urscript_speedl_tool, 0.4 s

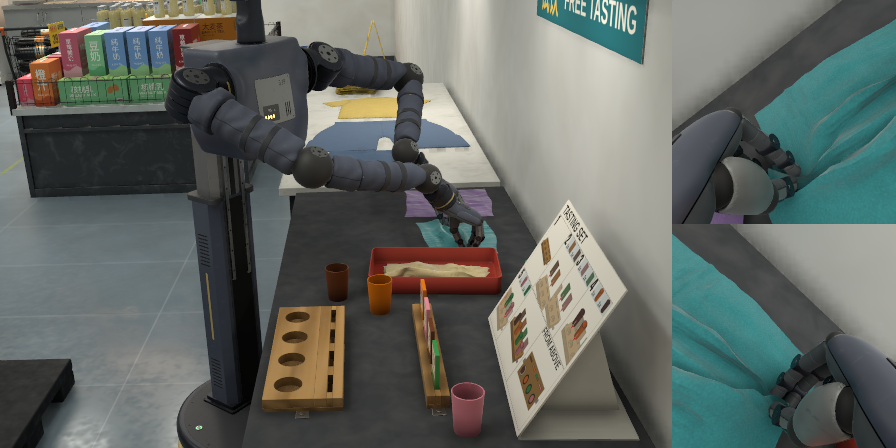R 298 769 1889, 0 100 3, 99 0 14, 0, tips 15 42 123, 20 57 125, 3 55 125, -12 51 121, -28 53 109. L 269 767 2076, 0 100 -3, -100 0 -3, 9, tips 14 -45 124, 22 -56 127, 4 -81 125, -13 -63 122, -27 -65 109. Base. Camera 785, -1 35 94, 100 4 0

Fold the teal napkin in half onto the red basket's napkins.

speedl(in_tool([0.000, 0.000, -0.005, 0.00, 0.00, 0.00]), a=5) # right
rq_move(254) # right
set_thumb([0.000, 0.000, 0.000]) # right
set_index([0.000, 0.000, 0.000]) # right
set_middle([0.000, 0.000, 0.000]) # right
set_ring([0.000, 0.000, 0.000]) # right
set_little([0.000, 0.000, 0.000]) # right
speedl(in_tool([0.001, 0.001, -0.005, 0.00, 0.00, 0.00]), a=5) # left
rq_move(255) # left
set_thumb([0.000, 0.000, 0.000]) # left
set_index([0.000, 0.000, 0.000]) # left
set_middle([0.000, 0.000, 0.000]) # left
set_ring([0.000, 0.000, 0.000]) # left
set_little([0.000, 0.000, 0.000]) # left
set_base([0.000, 0.000, 0.000])
